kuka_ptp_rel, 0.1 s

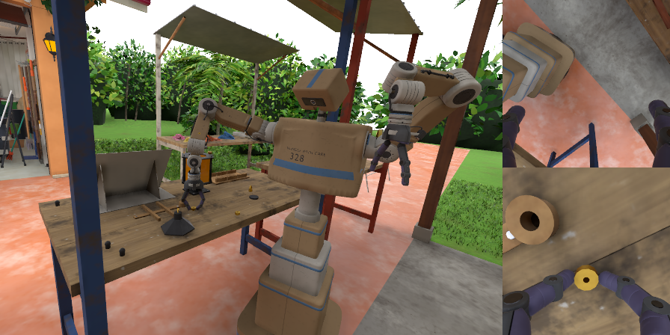R joints -49 124 -1 108 -32 6 -7, 284 -498 17, 0 1 -100, -70 71 1, 24, tips 0 -20 146, 0 21 146. L joints 156 34 -121 111 -84 51 9, 315 284 359, 0 0 -100, 82 57 0, 126, tips 0 75 146, 0 -74 147. Torso joints 493. Base. Camera 1135 238 515, -86 -44 -24, -47 88 9

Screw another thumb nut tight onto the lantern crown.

R: GRIP(4.6)
R: SET_thumb({thumb_x 0.0, thumb_y 7.0, thumb_z -2.5})
R: SET_index({index_x 0.0, index_y -10.5, index_z -4.0})
